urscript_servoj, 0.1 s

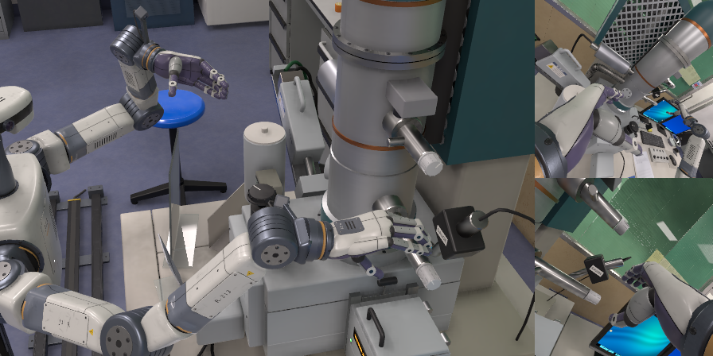R joints 100 44 -37 50 54 -58 -8, 746 -504 494, 67 -9 -74, 74 0 67, 73, tips 15 3 124, 21 91 126, 5 91 126, -13 91 121, -28 93 108. L joints 93 30 -31 108 70 -81 114, 495 33 545, 15 -96 -23, -98 -17 7, 96, tips 15 12 123, 21 -106 124, 4 -106 125, -13 -107 122, -28 -104 102. Torso joints 511. Camera 374 -1211 1204, 17 79 -58, 98 -21 0
servoj([1.7486, 0.7634, -0.6543, 0.8730, 0.9376, -1.0209, -0.1335]) # right
rq_move(61) # right
set_thumb([0.015, 0.003, 0.124]) # right
set_index([0.021, 0.091, 0.126]) # right
set_middle([0.005, 0.091, 0.126]) # right
set_ring([-0.013, 0.091, 0.121]) # right
set_little([-0.028, 0.093, 0.108]) # right
servoj([1.6311, 0.5200, -0.5435, 1.8876, 1.2249, -1.4176, 1.9932]) # left
rq_move(0) # left
set_thumb([0.015, 0.012, 0.123]) # left
set_index([0.021, -0.106, 0.124]) # left
set_middle([0.004, -0.106, 0.125]) # left
set_ring([-0.013, -0.107, 0.122]) # left
set_little([-0.028, -0.104, 0.102]) # left
set_torso([0.511])

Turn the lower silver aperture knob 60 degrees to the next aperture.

servoj([1.7548, 0.7652, -0.6531, 0.8735, 0.9383, -1.0290, -0.1345]) # right
rq_move(60) # right
set_thumb([0.015, 0.002, 0.124]) # right
set_index([0.021, 0.090, 0.126]) # right
set_ring([-0.013, 0.092, 0.121]) # right
set_little([-0.028, 0.092, 0.108]) # right
